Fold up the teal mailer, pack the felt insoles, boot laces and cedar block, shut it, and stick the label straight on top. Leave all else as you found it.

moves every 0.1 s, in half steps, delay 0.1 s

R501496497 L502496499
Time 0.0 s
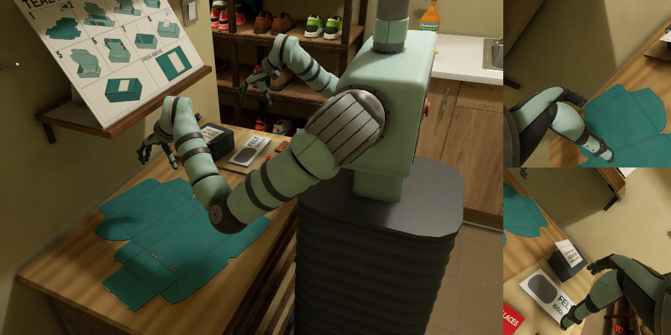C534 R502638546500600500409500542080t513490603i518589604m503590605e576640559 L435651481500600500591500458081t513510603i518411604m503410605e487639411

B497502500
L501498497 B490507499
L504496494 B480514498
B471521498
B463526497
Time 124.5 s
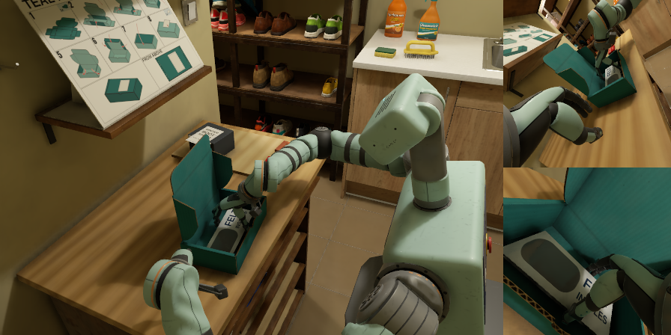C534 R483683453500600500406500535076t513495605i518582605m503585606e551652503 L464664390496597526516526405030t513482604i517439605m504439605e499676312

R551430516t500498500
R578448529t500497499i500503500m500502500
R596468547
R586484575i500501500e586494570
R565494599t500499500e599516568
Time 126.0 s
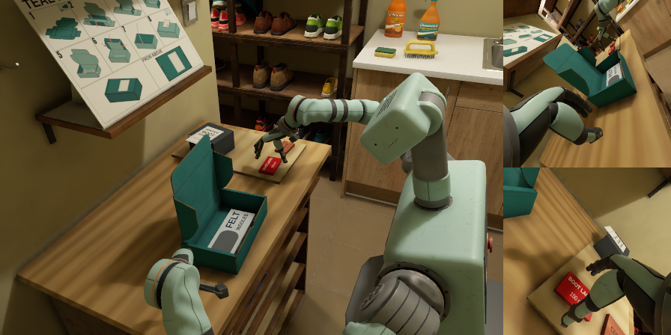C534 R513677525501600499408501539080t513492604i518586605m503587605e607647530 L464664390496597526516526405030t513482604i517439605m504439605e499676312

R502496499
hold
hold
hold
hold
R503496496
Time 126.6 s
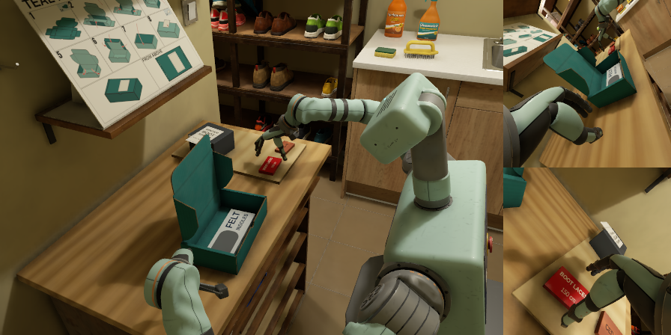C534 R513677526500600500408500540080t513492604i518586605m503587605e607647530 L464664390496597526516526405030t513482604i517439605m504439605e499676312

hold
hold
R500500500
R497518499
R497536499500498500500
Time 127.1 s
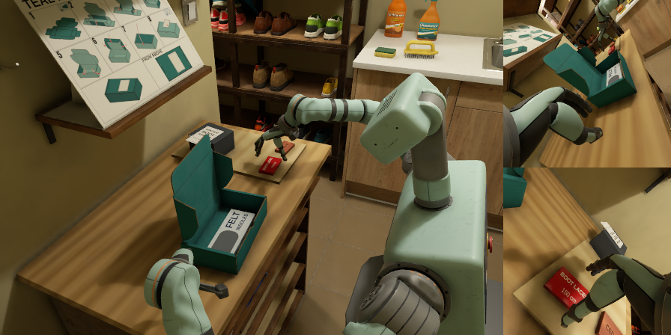C534 R513678526500600500408500540080t513492604i518586605m503587605e607647530 L464664390496597526516526405030t513482604i517439605m504439605e499676312

R499538498
R502532499
R502516499
Re495514498
hold
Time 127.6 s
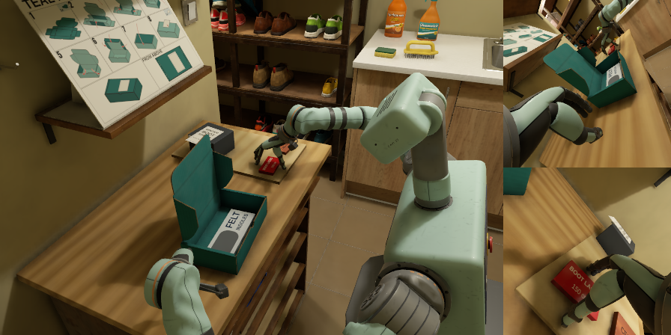C534 R513686526500600500408500539080t513492604i518586605m503587605e607651530 L464664390496597526516526405030t513482604i517439605m504439605e499676312

hold
Rt500503500i500498500m500496500
Rt500508500i500493500m500491500
Rt500513500i500489500m500487500
Rt500512500i500489500m500486501
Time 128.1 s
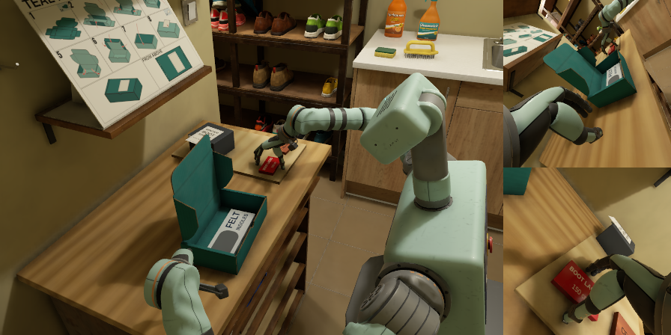C534 R512686526499600500408499539073t513497605i518581606m503584604e607652530 L464664390496597526516526405030t513482604i517439605m504439605e499676312

Rt500512500i500489500m500487501
Rt500506500i500489500m500488501
Rt500506500i500496500m500490500
Rt500505500i500495500m500495500
Rt499500500i500501500m500495500
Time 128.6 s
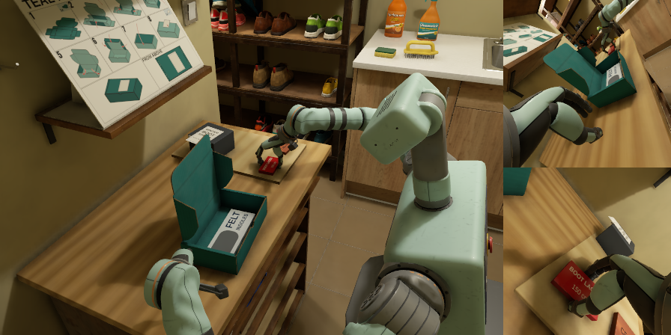C534 R512685526499600500408499539048t513509605i518569606m503569605e607652530 L464664390496597526516526405030t513482604i517439605m504439605e499676312

Rt500505500i499496500m500499500
Rt500510499i499493499m500497499
Rt501515499i499490499m500496500
hold
Rt501514498i500490499m500495499
Rt501514498i500489499m500494499
R504496498
R505486497
R503458494
R502436481
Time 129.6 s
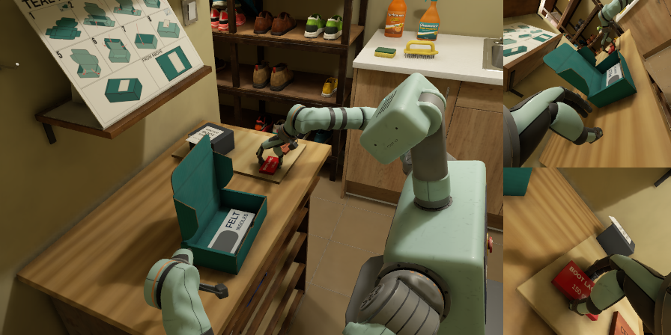C534 R513685526500600500408500539044t513511604i518567605m503568605e607652530 L464664390496597526516526405030t513482604i517439605m504439605e499676312

R498442445500498500500
R495456408
R494464388500496500500
R494468379
R493470378499496498500
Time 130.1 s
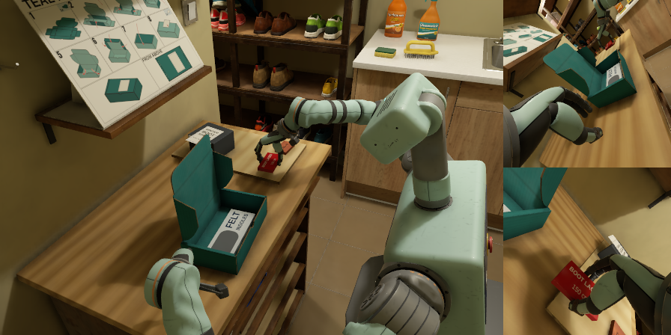C534 R511672508500600500407500537044t513510604i518567605m503568605e599646530 L464664390496597526516526405030t513482604i517439605m504439605e499676312

R488474378
R478482379
R470490381e392490452
R464494383e393494441
R461498390
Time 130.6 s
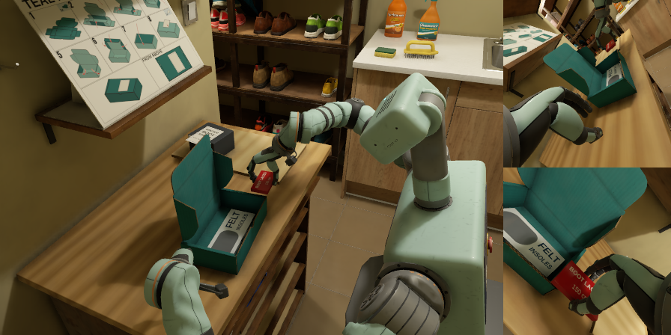C534 R504667471501600500407501536044t513510604i518567605m503568605e568640519 L464664390496597525516526405030t513482604i517439605m504439605e498676312

R454502402
R447506415
R441506425499498503500
R438508433e443522430
R438510437e450526429
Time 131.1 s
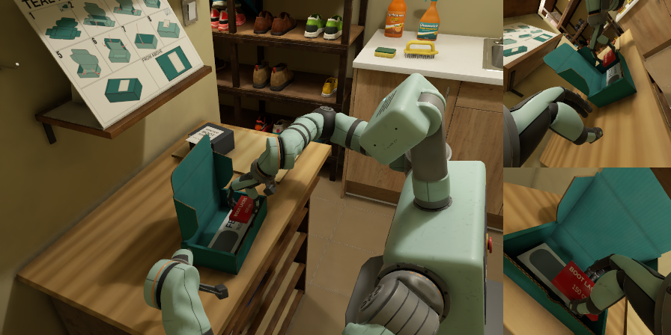C534 R490668448501600501406501535044t513510604i518567605m503568605e550638503 L464664389496597526516526405030t513482604i517439605m504439605e499676312

R442508445
R465504467
hold
hold
hold
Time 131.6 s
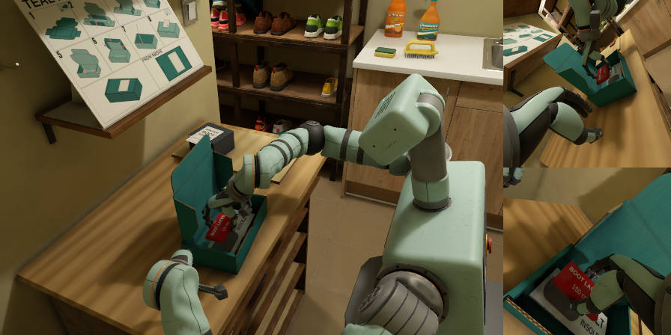C534 R478670436501600501406500535044t513510604i518567605m503568605e541641490 L464664389496597526516526405030t513482604i517439605m504439605e498676312

hold
hold
hold
R502496504
hold
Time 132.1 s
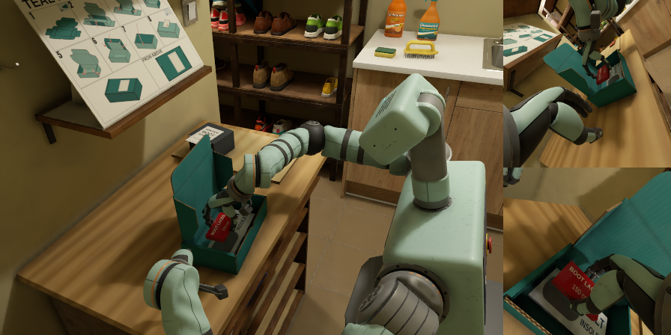C534 R478671437500600500406500535044t513510604i518567605m503568605e541641490 L464664389496597526516526405030t513482604i517439605m504439605e499676312

hold
hold
R500536504
R497572506
R497568504500498500500
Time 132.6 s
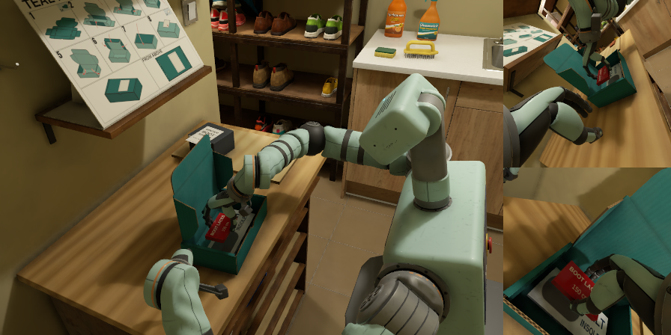C534 R478674437500600500406500535044t513510604i518567605m503568605e541643491 L464664389496597526516526405030t513482604i517439605m504439605e499676312

R501548502
R504524500
hold
hold
hold
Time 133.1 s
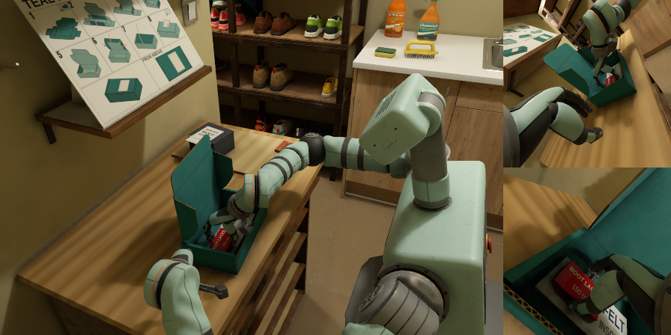C534 R477685438500600500406500534044t513510604i518567605m503568605e542651491 L464664389496597526516526405030t513482604i517439605m504439605e499676312

R503500501t500511499i500493499m500497500
Rt500504500i500498500m500499500
Rt500499500i500501500m500501500
Rt500499500i500502500
Rt500499500i500502500m500502500
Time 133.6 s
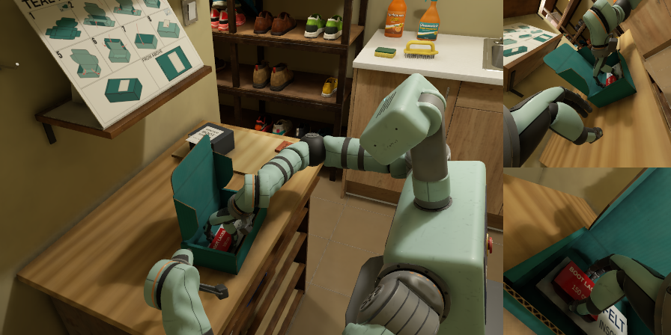C534 R477685438500600500406500534048t513508605i518569605m503569605e542651491 L464664389496597526516526405030t513482604i517439605m504439605e498676312

Rt500498500i500503500m500503500
Rt500495500i500507500m500507500
Rt500493500i500510500m500509500
Rt500493500i500510500m500510500
Rt500497500i500504500m501508500
Rt500498500i500499500m501501500
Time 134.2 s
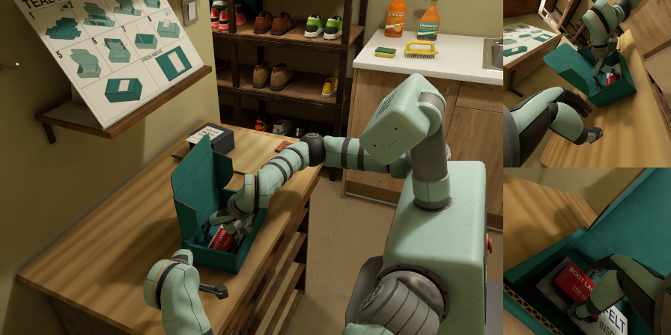C534 R477685438500600500406500534064t512502605i518579605m503579605e542651491 L464664390496597526516526405030t513482604i517439605m504439605e499676312

R504496500m500497500
hold
R503492501
R503482501t500501500
R509452504
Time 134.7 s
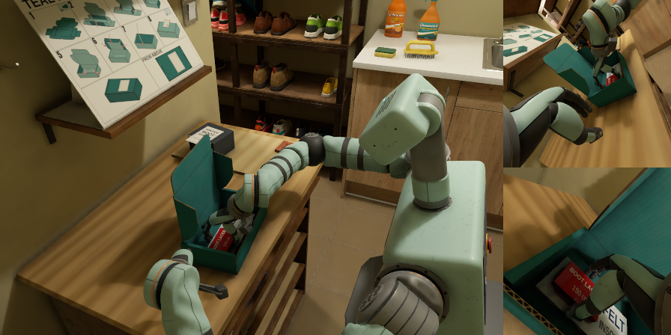C534 R477685438500600500406500534063t512501605i518577605m503577605e542651491 L464664390496597526516526405030t513482604i517439605m504439605e498676312

R519424510
R538428530
R557446554
R575462576e556482577
R588474592e575492587
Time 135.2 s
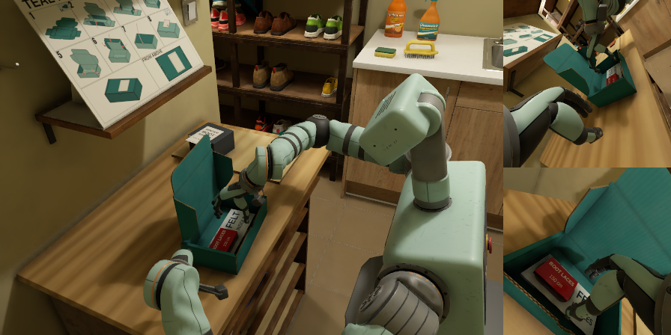C534 R487669446499600500406500534062t512502605i518577605m503577605e547641499 L464664389496597526516526405030t513482604i517439605m504439605e499676312

R583484603e589500589
R571490612e599508582
R557498619499502498500e608518573
R547504626501504497500e613522561
R540510630501506497500
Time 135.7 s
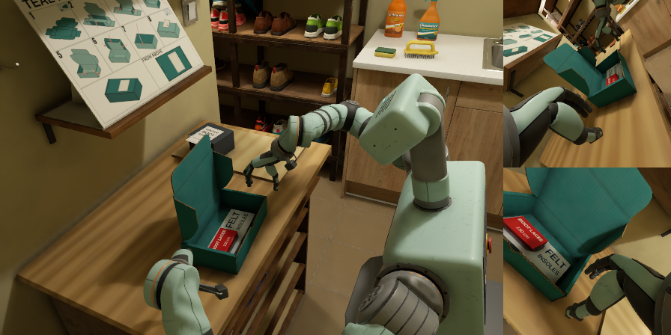C534 R506667476499600499406500535062t512502605i518577605m503577605e573641522 L464664390496597526516526405030t513482604i517439605m504439605e498676312

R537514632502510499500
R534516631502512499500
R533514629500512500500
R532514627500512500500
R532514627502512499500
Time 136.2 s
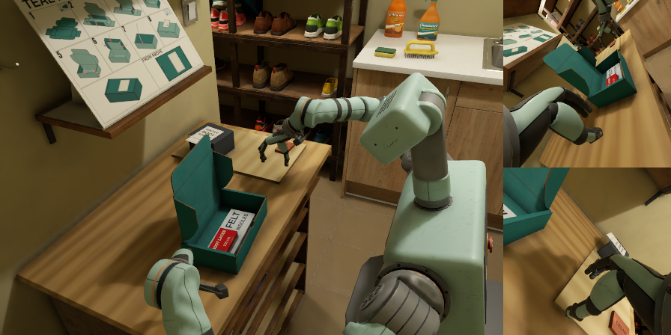C534 R516671512500600499410501543062t512502605i518577605m503577605e603643530 L464664390496597526516526405030t513482604i517439605m504439605e499676312

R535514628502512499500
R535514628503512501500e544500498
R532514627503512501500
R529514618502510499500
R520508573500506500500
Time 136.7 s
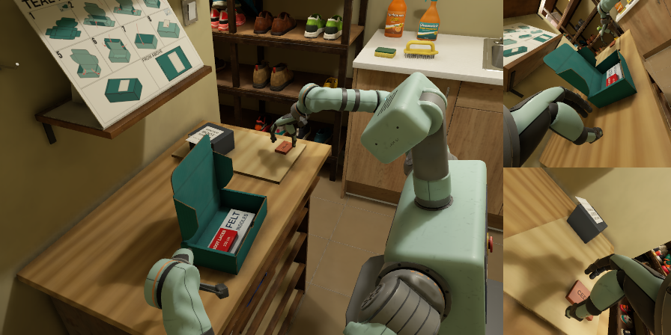C534 R526676548500600499415500553062t512502605i518577605m503577605e619641530 L464664390496597526516526405030t513482604i517439605m504439605e499676312

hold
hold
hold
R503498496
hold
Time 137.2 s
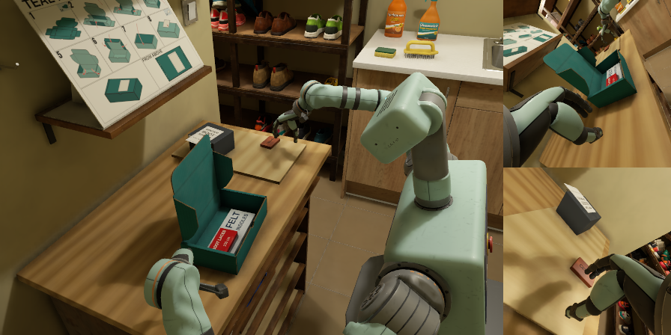C534 R527677554500600499416500554062t512502605i518577605m503577605e620641529 L464664390496597526516526405030t513482604i517439605m504439605e499676312

R498498501
R474500520
R445502542
R430504552502502499500
R431504549
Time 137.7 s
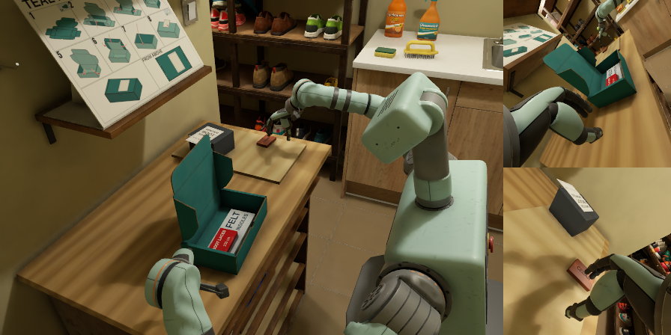C534 R520678560500600499416501554062t512502605i518577605m503577605e612646530 L464664390496597526516526405030t513482604i517439605m504439605e499676312

R457500529
hold
hold
R504496498501500502500
hold
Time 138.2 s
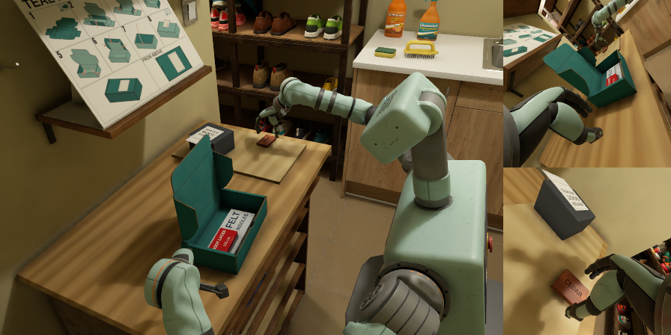C534 R512678566501600500416501555062t512502605i518577605m503577605e600650529 L465664390496597526516526405030t513482604i517439605m504439605e499676312

R500500500
R498510501
R495524503500498500500
R496530502
R500530500
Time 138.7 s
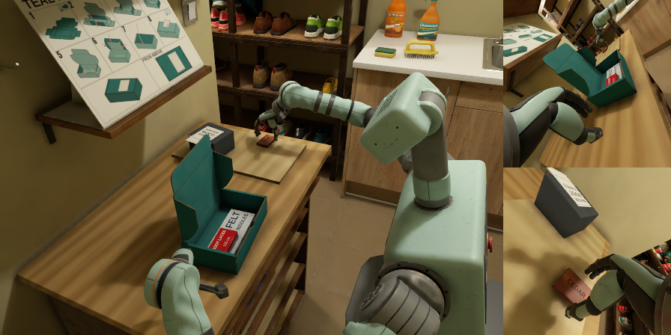C534 R511683567501600500416501554062t512502605i518577605m503577605e599651529 L464664390496597526516526405030t513482604i517439605m504439605e499676312

R502518499
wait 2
Rm500499501
Rt500501500i500498500m500497501
Rt500507500i500492500m500492501
Rt500511500i500488500m500488501
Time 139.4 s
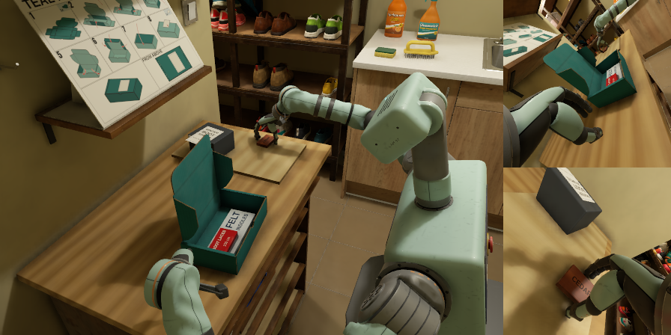C534 R511686567500600500416500554062t512502605i518577605m503577605e599653529 L464664390496597526516526405030t513482604i517439605m504439605e499676312

Rt500511500i500488500m500488500
R504502498t500509500i500495500m500488500
Rt500498500i500499500m500495500
Rt500499500i500499500m501500500
Rt500504499i500495499m500500499
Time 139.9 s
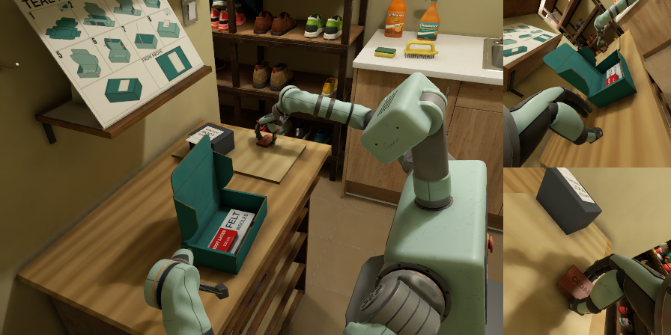C534 R511685567500600500416500554043t513511605i518566605m503566605e599653529 L464664390496597526516526405030t513482604i517439605m504439605e499676312

Rt501511499i500492499m500498500
Rt501514498i500490498m500496499
Ri500491499
Rt501513498i500489499m500493499
hold
R504496498
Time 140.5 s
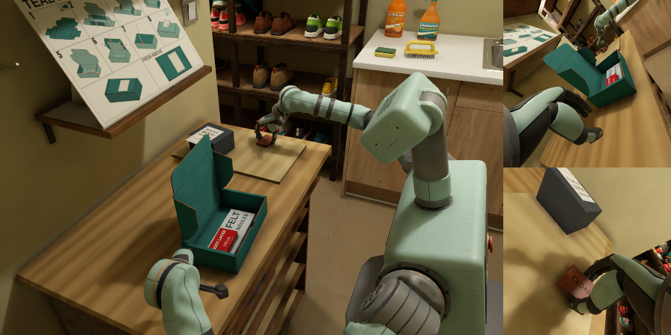C534 R511686567500600500416500554040t513512604i518565605m503566605e599653529 L464664390496597526516526405030t513482604i517439605m504439605e499676312

R505488497
R504462491
R502438481
R502446447500496500500
R500464410500492500500
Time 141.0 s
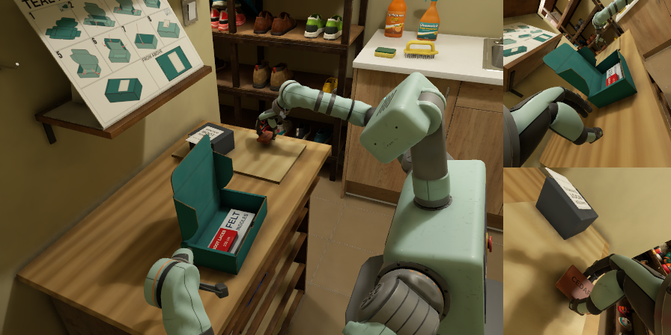C534 R511677563500600500416500554040t513511604i518564606m503564605e601649530 L464664390496597526516526405030t513482604i517439605m504439605e499676312

R498476388500490500500
R497482377500490500500
R499484372497490499500
R499482372497490499500
R497482373498490501500
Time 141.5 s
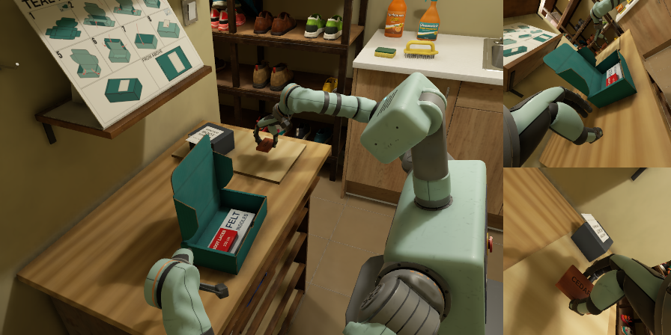C534 R510672535500600501412500547040t513511604i518564606m503564605e603646530 L464664390496597526516526405030t513482604i517439605m504439605e499676312

R497482373498490501500
R499482372497490499500
R498484370497490499500
R494484370499490498500
R490484372499490498500
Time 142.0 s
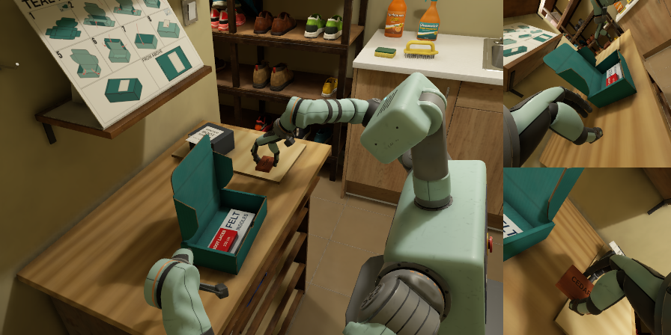C534 R508668501500600500408500539040t513511604i518564606m503564605e592644529 L464664390496597526516526405030t513482604i517439605m504439605e499676312

R483490376
R473494383498496501500e402496454
R461500399e404504446
R449506418
R433512445
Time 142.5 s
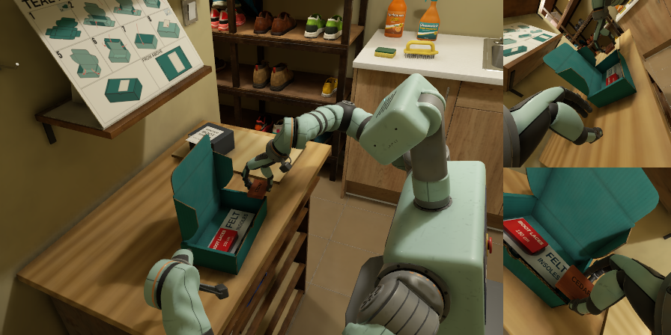C534 R500667468501600500406501534040t513511604i518564606m503564605e567641518 L464664390496597526516526405030t513482604i517439605m504439605e498676312

R424516467
R450510486
hold
R502498504
R504498503
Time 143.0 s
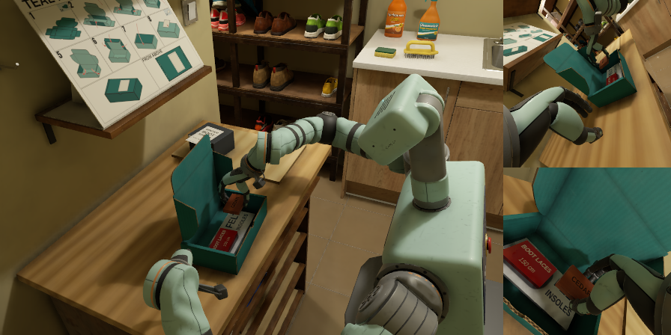C534 R486670460501600500406501534040t513511604i518564606m503564605e555643508 L464664389496597526516526405030t513482604i517439605m504439605e498676312

R503502501
R499532503
R497566504
R499568503
R504552503
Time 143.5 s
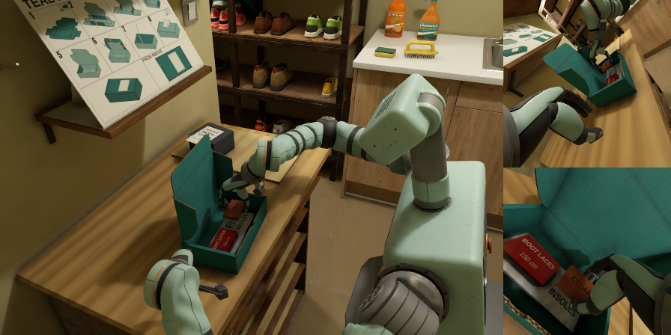C534 R485678460501600500406501534040t513511604i518564606m503564605e555649508 L464664389496597526516526405030t513482604i517439605m504439605e498676312

R504528500
hold
hold
hold
hold
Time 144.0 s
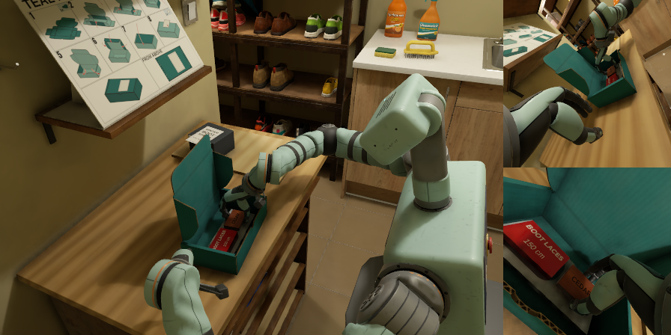C534 R485685460500600500406500534040t513511604i518564605m503564605e556654508 L464664390496597526516526405030t513482604i517439605m504439605e498676312

Le502482486
Le504460469
Le505452461
Le504458469
hold
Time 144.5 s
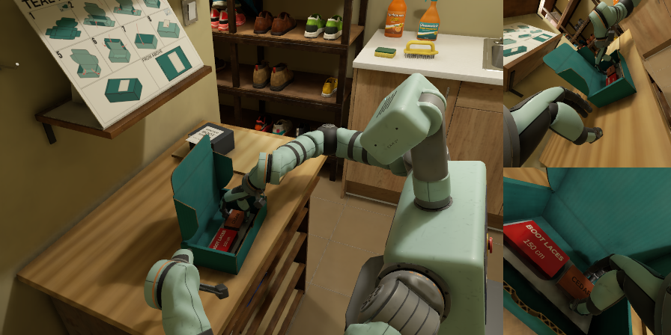C534 R485685460500600500406500534040t513511604i518564605m503564605e556654508 L464664389496597525516526405030t513482604i517439605m504439605e500667304

hold
hold
R503498501500500500500
hold
hold
hold
R503496501500500500500
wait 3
R503498501t500512499i499493499m501497500 L472508528507508501500
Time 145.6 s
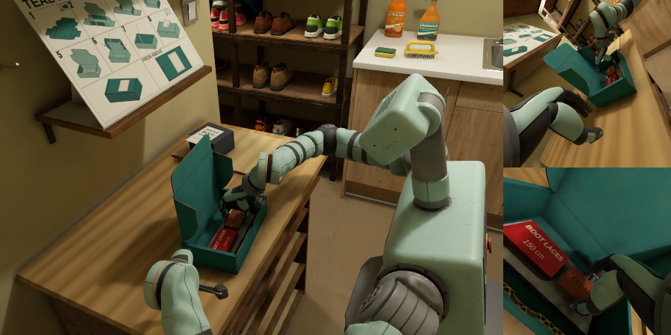C534 R485685460499600500406499534040t513511604i518563605m503564605e556654509 L464664390496597526516526405030t513482604i517439605m504439605e500666304

R503500501499500498500t500505500i500497500m500499500 L442520557514516502500
Rt500499500i500501500m500501500 L432526569517520502500
R503498501t500499500 L437526569517520502500
R503494501t500499500i500503500m500502500 L450528573515522499500
R504486500t500498500i500503500m500503500 L464528577512522498500e474518601
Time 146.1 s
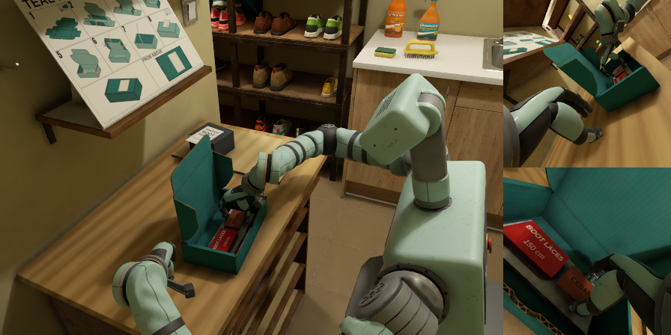C534 R485685460500600500406500534043t512509604i518564605m503565605e556653508 L449670405502592538501538408030t513482604i517439605m504439605e491675326

R508456498t500495500i500507500m500506500 L484528583511526494500e478510601
R512424492501500502500t500496500i500507500m500506500 L502528587509528491500e481500598
R512406476504500507500t500499500 L511526587508528489500
R510398459504500512500 L516524579506526490500
R506392450505500513500m500501500 L520520569503520492500
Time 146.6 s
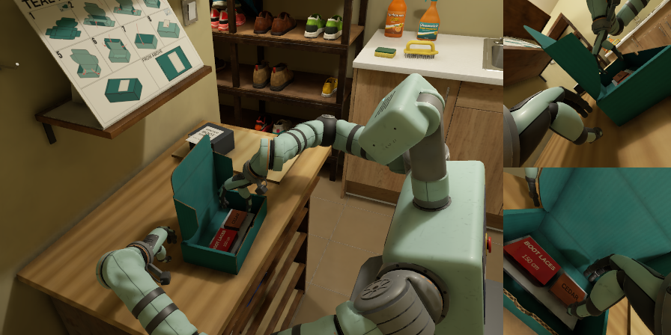C534 R487668457496600501406496534054t512505605i518572606m503572605e553640506 L448679429521588543482547414030t513482604i517439605m504439605e487674351

R500390448505500513500 L522512560502514495500
R486390455505500513500e475438457 L524506551503510496500
R470392468505500513500e476450454 L522504543501506497500
R457392482505500513500e478460453 L515502524
R445394490503500514500
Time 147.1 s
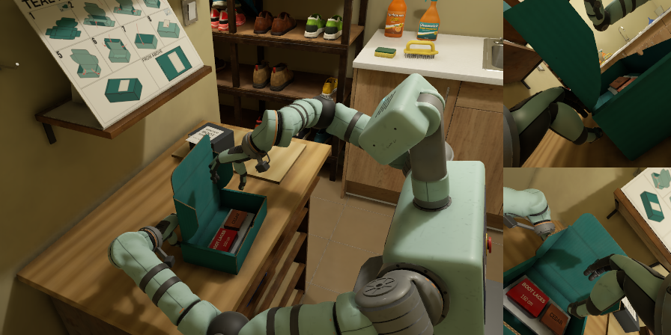C534 R483642446485599506407484534054t512506605i518573606m503572605e548624497 L453682442530586542474550417030t513482604i517439605m504439605e487673362

R442406496503500514500
R440424502504500512500
R432456513
R431486523
R456498519
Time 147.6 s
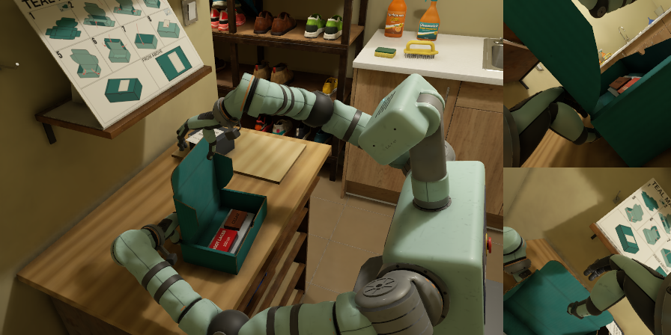C534 R463620446477597508409476533054t512506605i518573606m503572605e541617482 L454683443530586542474549417030t513482604i517439605m504439605e488673362

hold
hold
R505498502 L504496500
hold
hold
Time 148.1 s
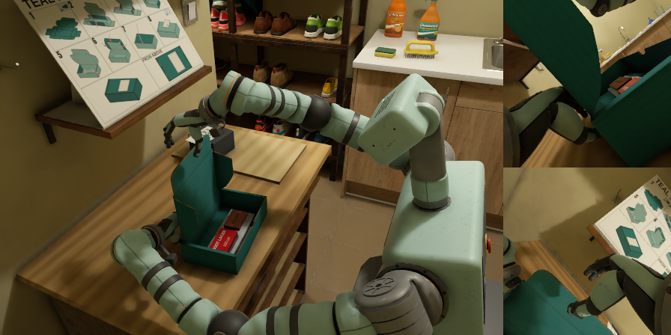C534 R459620448476597509409475533054t512506605i518573606m503572605e541617481 L454683443530586542475549417030t513482604i517439605m504439605e488673362

L504496503
hold
R505498502
hold
hold
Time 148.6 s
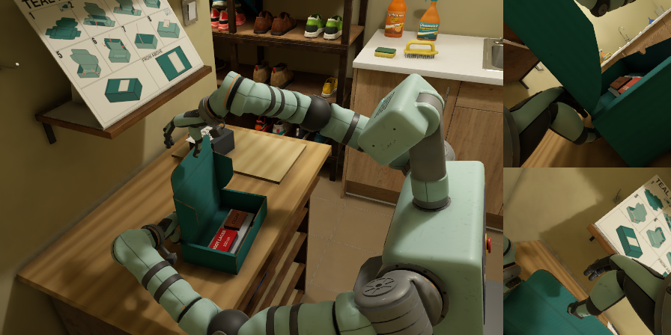C534 R459620448476597509409475533054t512506605i518573606m503572605e541617481 L454683443530586542475549417030t513482604i517439605m504439605e488673363

hold
R501520502496500488500t500506500i500495500m500494500 L512496496
R496542502493500477500t500511500i500489500m500489500 L518496495
R498542501493500483500t500512500i500489500m500488500 L514498497
R503530501t500511500i500488500m500488500 L506498499502502499500
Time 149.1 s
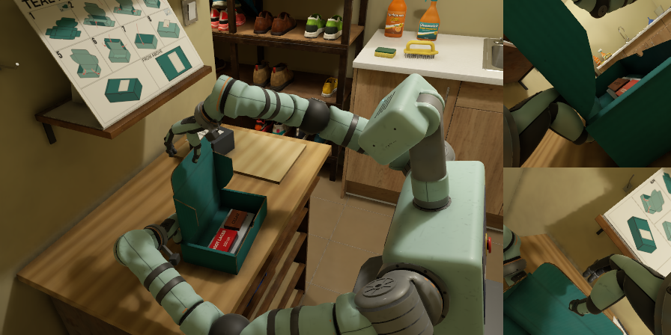C534 R459626448486599505407485534040t512513605i518566606m503565605e540619480 L456683443530586542475549417030t513482604i517439605m504439605e488675361

R505514502t500510500i500494500m500495500
Rt500503500i500494500m500495500
Rt500504500i500495500m500496500
Rt501503499i499496499m500498499
Rt502516496i499490497m500495498
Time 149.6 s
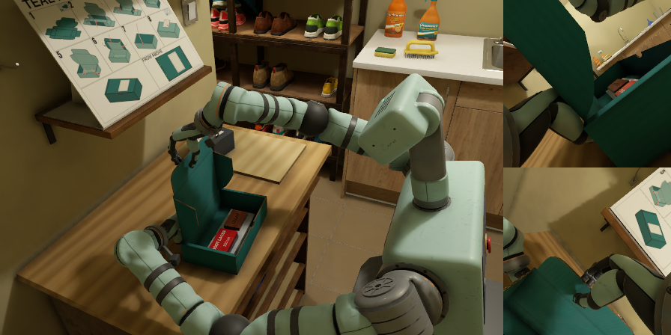C534 R459630449487599505407486534020t512522605i518555606m503555605e539621481 L456683443531585542474550417030t513482604i517439605m504439605e488675361

Rt500502500i500498500m500499500
Rt501511497i500492498m500496499
R504496500t502517493i500488496m500494498
Rt499495501i500504501m500501501
R504496500t499490503
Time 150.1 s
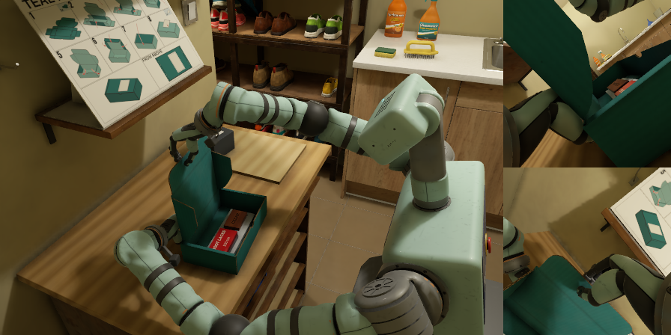C534 R459630448487599505407486534000t514535602i518546603m503550603e539621481 L456683443531585542474550417030t513482604i517439605m504439605e488675361

Rt498487503i500509502
Rt499494502i500504501
Rt500502500i500498500m500498500
Rt500508500i500494500m500495500
Ri500494500m500495500
